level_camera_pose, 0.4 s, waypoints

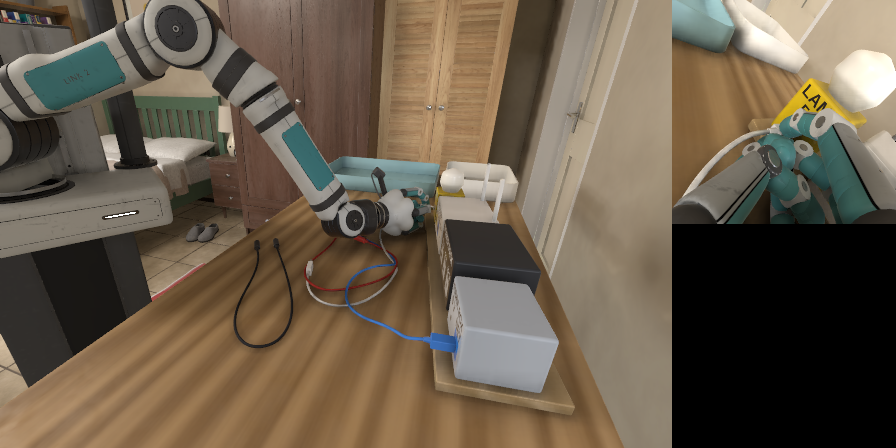R 219 281 747, 81 11 57, 52 33 -79, 23, tips 0 32 90, 9 -5 143, -3 -11 124, 8 -14 107, -8 -2 143. Base. Camera 1162, 0 40 92, 100 -1 0
R555570437581511557552533421023t500500500i500500500m500500500r500500500l500500500 B500500500

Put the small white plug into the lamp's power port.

R555571436582510557551533421031t500496510i484506488m491494485r504497486l517502488
